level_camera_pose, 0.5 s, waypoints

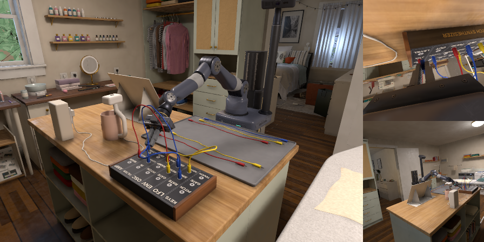R -129 386 803, -30 59 -75, 93 -1 -38, 11. Base. Camera 470, 0 34 94, 100 1 0
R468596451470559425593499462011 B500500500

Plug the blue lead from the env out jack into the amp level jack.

R468600451470559425593499462000
